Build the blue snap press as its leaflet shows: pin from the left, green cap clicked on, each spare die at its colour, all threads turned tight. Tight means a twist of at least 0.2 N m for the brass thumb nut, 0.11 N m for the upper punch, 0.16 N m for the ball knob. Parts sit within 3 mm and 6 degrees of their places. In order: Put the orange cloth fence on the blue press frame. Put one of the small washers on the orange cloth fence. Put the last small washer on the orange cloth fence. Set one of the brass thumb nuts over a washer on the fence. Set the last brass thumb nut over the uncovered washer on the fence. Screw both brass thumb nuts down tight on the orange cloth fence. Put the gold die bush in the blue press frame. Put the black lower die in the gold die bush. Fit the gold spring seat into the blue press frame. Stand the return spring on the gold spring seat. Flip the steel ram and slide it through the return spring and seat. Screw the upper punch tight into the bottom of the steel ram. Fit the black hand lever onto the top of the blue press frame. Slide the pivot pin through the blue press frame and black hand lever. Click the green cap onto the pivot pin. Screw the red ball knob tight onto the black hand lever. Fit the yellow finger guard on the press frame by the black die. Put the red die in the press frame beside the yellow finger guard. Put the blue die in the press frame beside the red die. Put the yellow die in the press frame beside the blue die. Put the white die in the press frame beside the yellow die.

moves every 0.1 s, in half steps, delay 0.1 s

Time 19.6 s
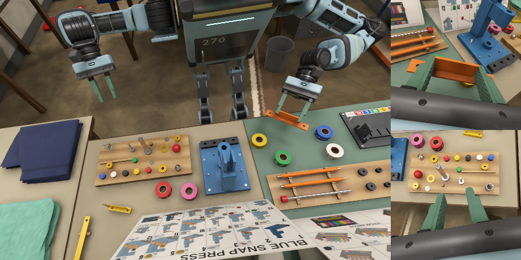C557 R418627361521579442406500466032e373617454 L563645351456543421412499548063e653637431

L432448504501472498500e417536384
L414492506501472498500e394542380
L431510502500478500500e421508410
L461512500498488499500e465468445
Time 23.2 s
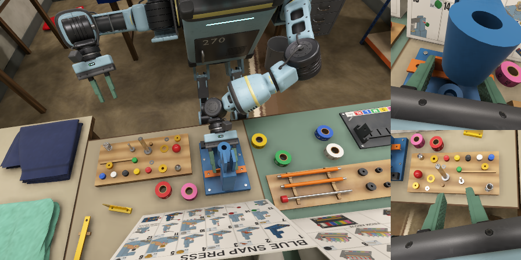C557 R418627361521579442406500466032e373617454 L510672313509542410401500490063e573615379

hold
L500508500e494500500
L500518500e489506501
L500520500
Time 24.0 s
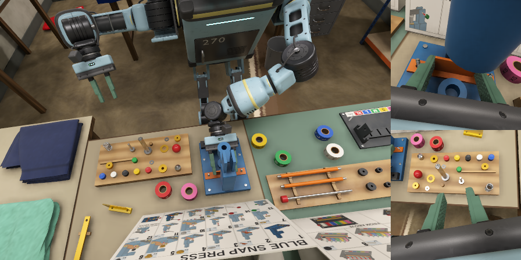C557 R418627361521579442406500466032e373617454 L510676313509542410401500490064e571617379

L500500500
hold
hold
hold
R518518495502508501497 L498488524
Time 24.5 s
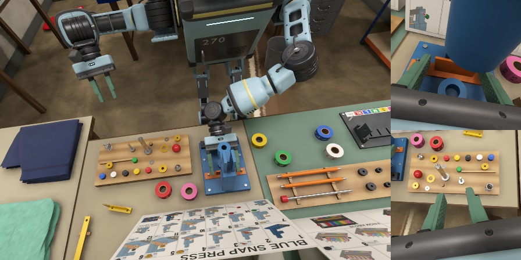C557 R418627361521579442406500466032e373617454 L510676313509542410401500490078e571617379

R537538487506518500500 L497476549
R557554482513532499500 L515462566502502499500
R568566477515546498500 L539454571507504498500
R573572476515554498500 L560450560513506499500e580440497
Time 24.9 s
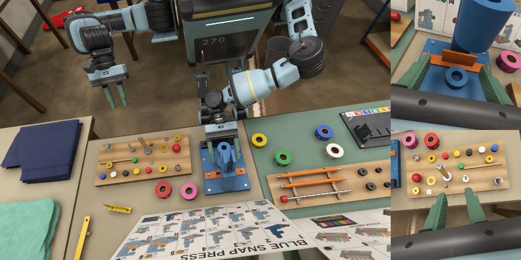C557 R429638357508583446401502489029e372610441 L513668326508544411400500492078e579611378

R570572478515556498500 L577452544515508498500e592436504
R570570480513558499500 L587450538516510496500e606438514
R570570480508560500500e563464343 L589448539518510496500e609440525
R570572480506556502500 L591450539519510497500e614444537
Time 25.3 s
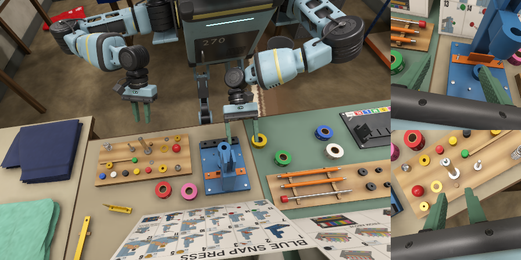C557 R444654352486588455405501531029e381602409 L531658335502554416400503499078e601597381

R568572479503550503500 L591448539519512497500e617442550
R549570486501536502500 L592450542521514498500e621444566
R524558494499518502500 L594446544521516498500e615448581
R506538502500506500500 L591448545521516498500e614460593
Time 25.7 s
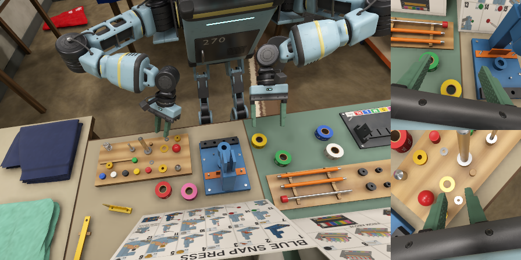C557 R454669349473588462417498556029e396603389 L551646344495566425401504510078e626586395

R502514501 L589444545521516498500e607468604
L592446544521516498500e594478611
R500500500 L592448544521516499500e586490617
L592446544520516501500e577512614
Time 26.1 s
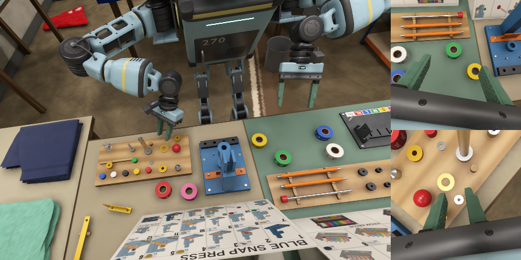C557 R455671349473588462417499556029e396604388 L571635353488576436403504522078e647581419

L591444545518516501500e566532607
L590446543516514500500e553546593
L588448541515512500500e539546579
L575456535513510499500e526532563
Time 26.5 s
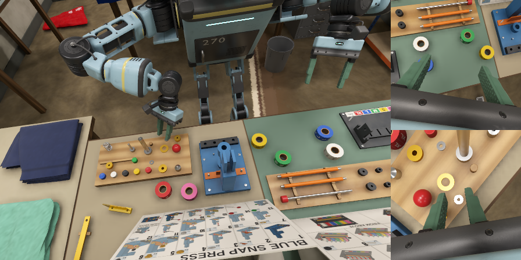C557 R455671349473588462417499556029e396604388 L590623363482583447405501533078e659589439

L557466526508508500500e515522543
L533480515e508518523
hold
hold
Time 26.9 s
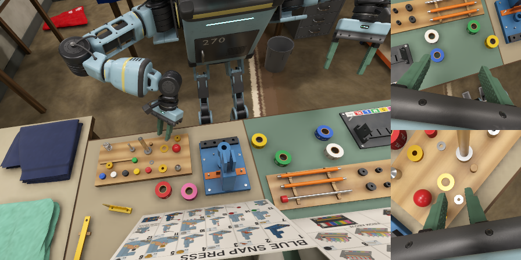C557 R455671349473588462417499556029e396604388 L598618367480584450407499536078e662593446

L501500498
hold
hold
L502500499
hold
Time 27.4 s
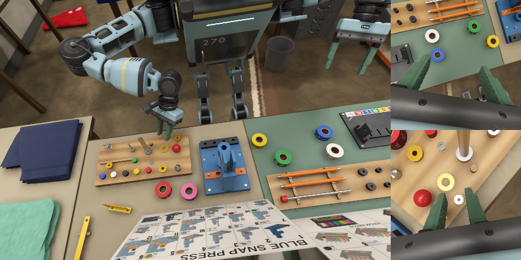C557 R455671349473588462417499556029e396604388 L598618366481584450407500536078e662593446

L501500498
hold
hold
R500518500
R499534502
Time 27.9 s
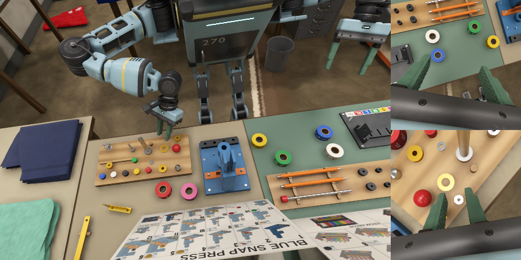C557 R455672349473588461417499556029e396605388 L599618366481584450407500536078e662593446

R499540502
R500534500
R500520500
hold
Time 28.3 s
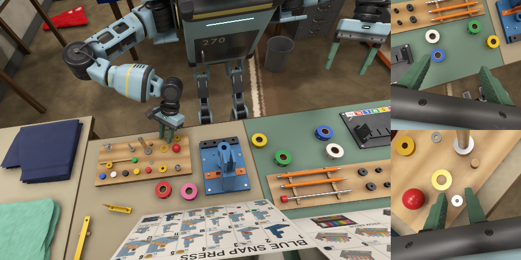C557 R455679349473588461417499556029e397608387 L598618366481584450407500536078e662593446

hold
hold
R500504500502500501480
hold
hold
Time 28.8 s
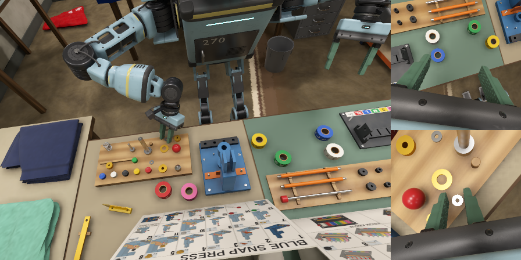C557 R455679349473588461417499556017e397608387 L599618366481584450407500536078e662593446

hold
hold
hold
R499476504500502500500
R511452507500504500500
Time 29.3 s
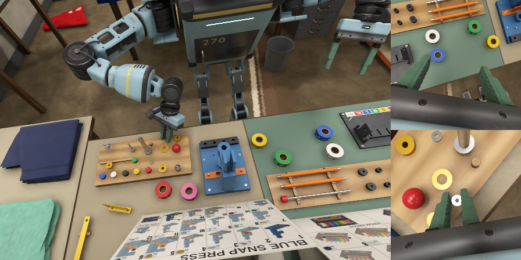C557 R455677350473588462417499556017e397608388 L598618366481585450407500536078e662593446

R550458514500506500500e541480463
R590482518502510501500e581488431
R612496501502514501500e613500419
R616500478500516500500e621504427
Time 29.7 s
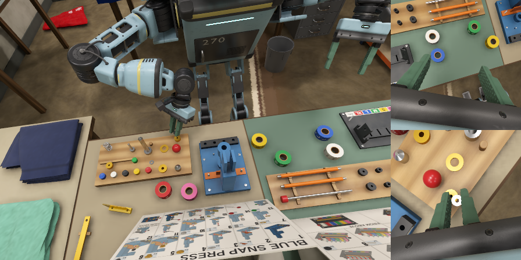C557 R471671352470588464422499562017e412605376 L599618366481585450407500536078e662593446

R614498461500516500500e624506440
R612496456501516498500e618506455
R609498451501516498500e615508467
R606498444498516499500e618508476
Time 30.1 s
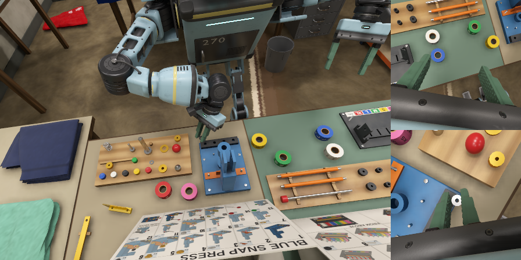C557 R496671343466589469430498572017e439607365 L598618366481585450407500536078e662593446

R604498439498516499500e620508485
R599496434498514499500
R585496430498512499500
R573498429498510501500
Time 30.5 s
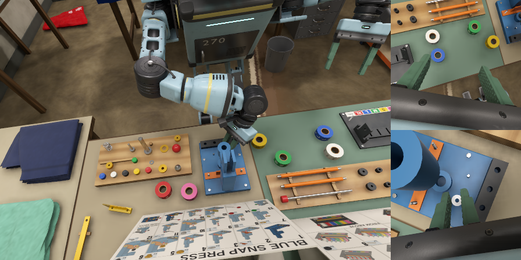C557 R517670329462588473439498579017e464608364 L599618366481585450407500536078e662593445

R560498433498508501500
R544498444498506499500
R525498461
R507498481
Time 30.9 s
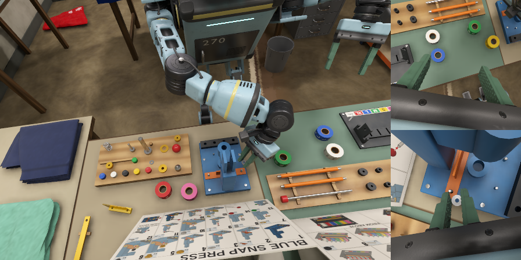C557 R528670318460588475444498583017e482610367 L599618366481585450407500536078e662593445

R498500493
R497500497498500499500
hold
hold
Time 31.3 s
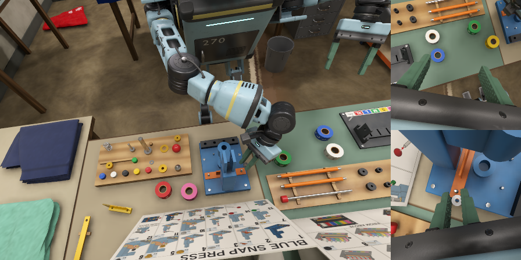C557 R527670317461588474443499582017e482610367 L598618366481584450407500536078e662593445

R493502494
R483506487
R481514487
R488518491
R495514495
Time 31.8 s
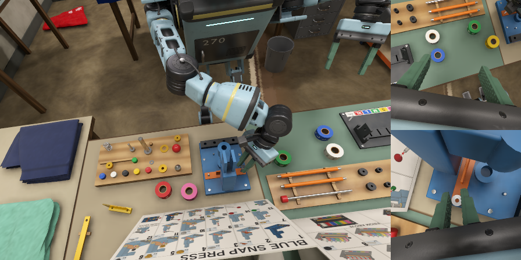C557 R525672315461588474443499582017e480612367 L598618366481584450407500536078e662593446

R499510498
R500508500
R500510500
R500508500
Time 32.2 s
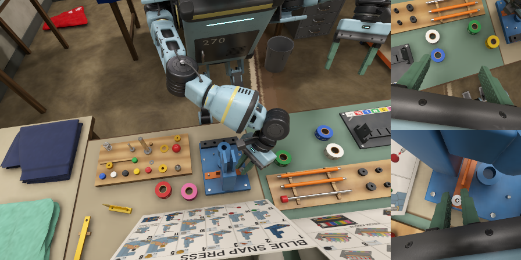C557 R524674314461588474443499582017e480613367 L598618366481584450407500536078e662593446

hold
R500500500501500498500
hold
hold
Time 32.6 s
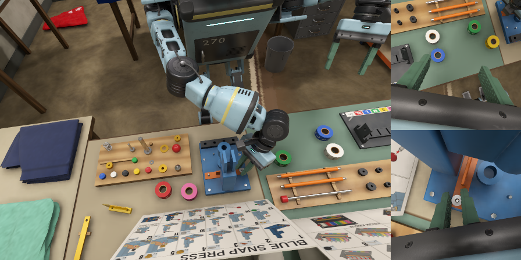C557 R524675314461588474443499582017e480613367 L598618366481584450407500536078e662593446

R500508500
R500520500
R500520500
R500508500500498500510
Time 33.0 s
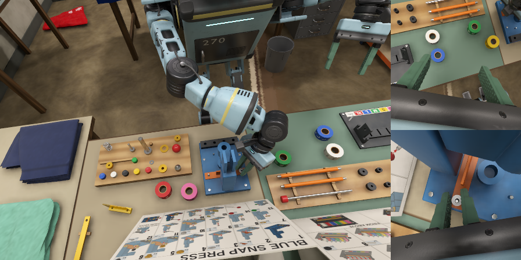C557 R524678315461589475443499582017e480615367 L598618366481584450407500536078e662593446

hold
hold
hold
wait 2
R513480512502500501503
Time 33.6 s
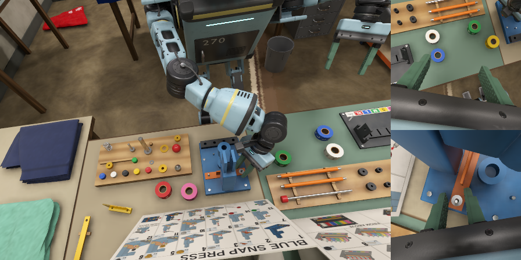C557 R524678315461589474443499582027e480615367 L598618366481584450407500536078e662593446

R522456527506494502500
R512438547520476503500
R493432564535458507500
R480432567542448507500
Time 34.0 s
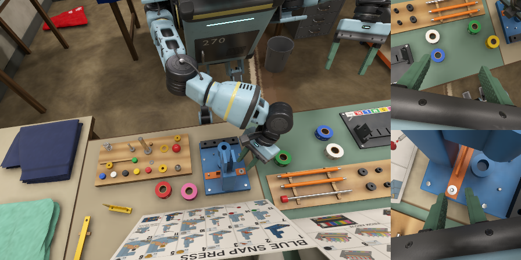C557 R527668322463590479433490574030e476608366 L599618366480584450407499536078e662593446

R472440565543444503500e444444491
R465448559544444499500e441432496
R459454553542444497500e438448498
R453462545541442495500e432462500
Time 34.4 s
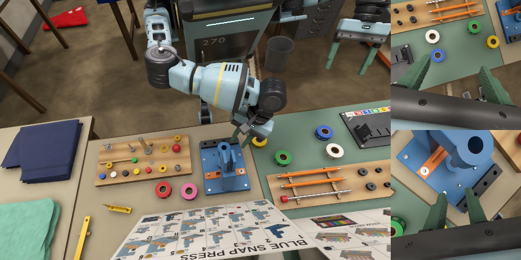C557 R520655335467594492410472534030e463596364 L599618366480584450407500536078e662593446

R444470537538442492500e425470502
R439478525535442487500e418484505
R436490516533442484500
R434500505532440482500
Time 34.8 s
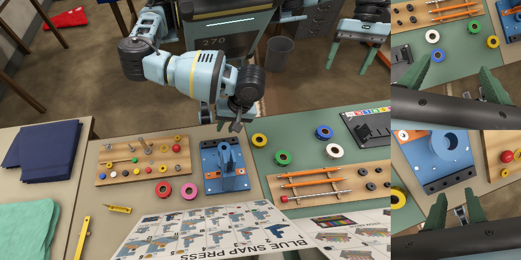C557 R508649342476597505404477485030e446592365 L599618366480584450407500536078e662593446

R436506499529440479500
R438510493525440478500
R439514490521440475500
R439516488518440472500
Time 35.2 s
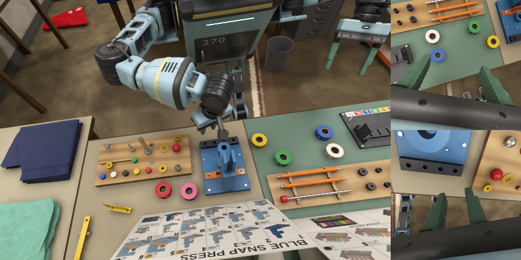C557 R494651342487598516419499441030e430598368 L598618366480584450407500536078e662593446

R440518486516440471500
R440516484513440468500
R440516484509440467500
R438518483503440466500
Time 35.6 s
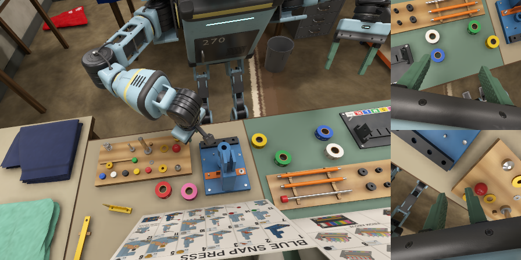C557 R481654338502597524455522413030e417605373 L598618366480584450407499536078e662593446

R436518483502440463500
R434518482498442462500
R433518480494442461500
R429520479490442462500
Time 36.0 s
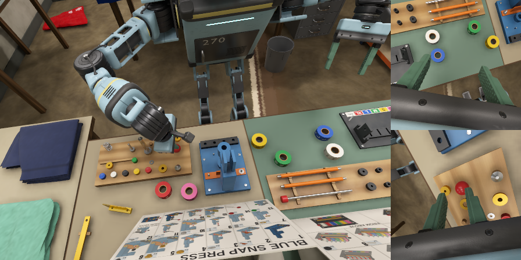C557 R467658334517594528504528404030e407611379 L598618366480584450407500536078e662593446

R425520480488444461500
R419524478483446462500e468516527
R419530476483450464500e478514521
R443540482486466475500
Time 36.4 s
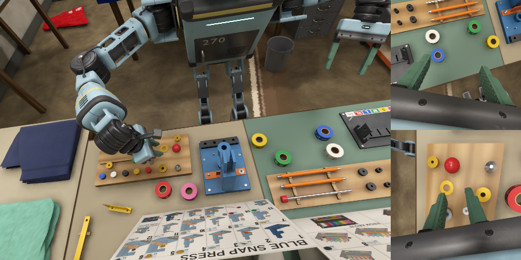C557 R450663329533590529548510413030e400615385 L598618366481584450407500536078e662593446

R473546493491482487500
R494532498
hold
R500500500500500500500
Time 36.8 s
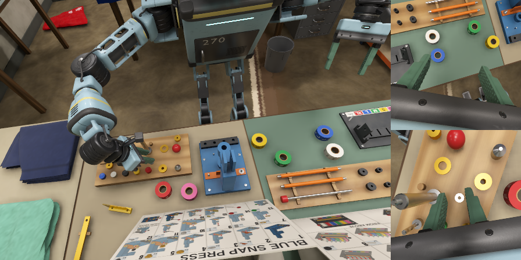C557 R445670328538588528559501419030e400618386 L598618366481584450407500536078e662593446

R500500500
hold
R502502501
R504516501
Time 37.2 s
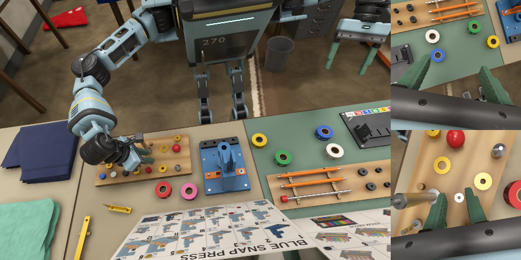C557 R445670328538588528559501419030e400618386 L598618366481584450407500536078e662593446

R504532499
R502538499
R502534501
R500518500
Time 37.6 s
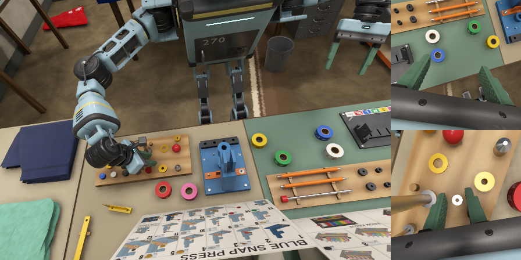C557 R446678328538588528559501419030e401621385 L598618366481584450407500536078e662593446

R500506500
hold
R500500500500500500479
hold
hold
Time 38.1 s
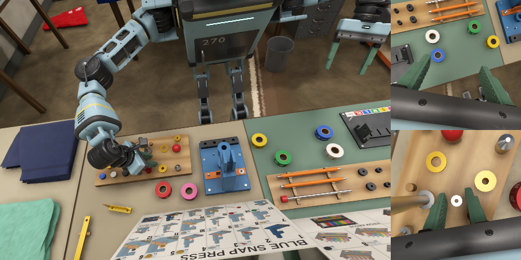C557 R446678328538588528559501419017e401621385 L598618366481584450407500536078e662593446

hold
hold
hold
R503474497500502500500
R513450491499508502500
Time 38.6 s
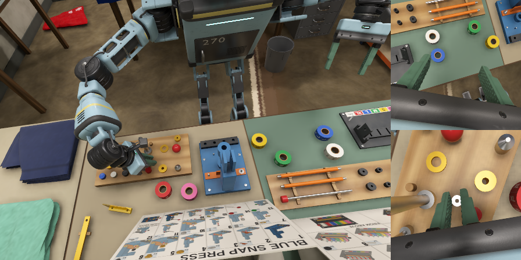C557 R446676327538588528558501419015e401620385 L598618366481585450407500536078e662593446

R545448471499528504500
R576460450498550508500
R591472446496562507500
R594482451495566503500e519488482
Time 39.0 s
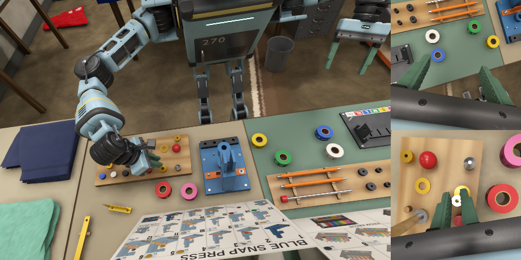C557 R460667319540590514529502404015e405617381 L599618366481585450407500536078e662593446

R593492463496568499500
R594498474497568497500
R599508485497566495500
R601516496498562491500
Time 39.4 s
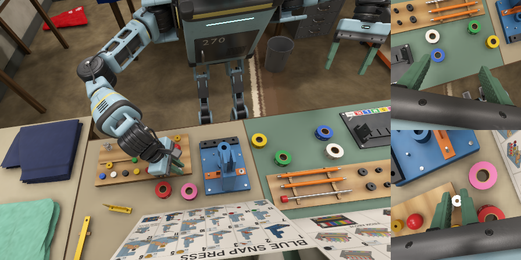C557 R480667313543590491479500402015e409616378 L598618366481584450407500536078e662593446

R583518506498546491500
R559516510500530492500
R529510506499516496500
R510506503
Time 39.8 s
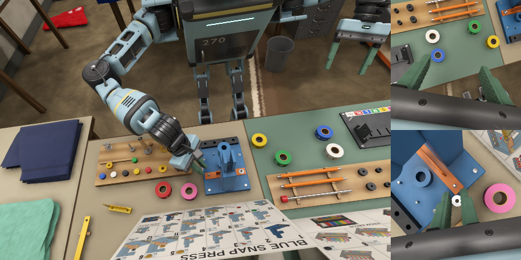C557 R494670314543588480455501410015e412618376 L599618366481584450407500536078e662593446

hold
hold
R513502491
R525506484
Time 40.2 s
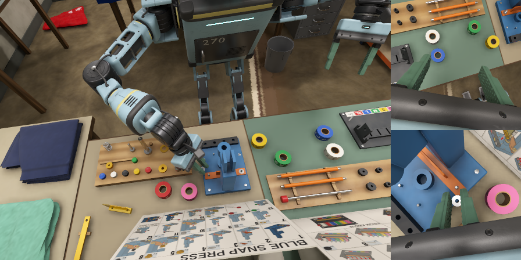C557 R495670313543588480455501411015e413619376 L598618366481584450407500536078e662593446

R526512486
R517516492
R505514495501500498500e507500496
R501508498
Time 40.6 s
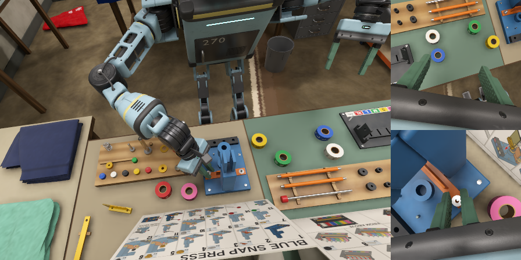C557 R499673311543588480455502410015e417619374 L599618366481584450407500536078e662593446

R500506500500500500500
R500510500
hold
hold
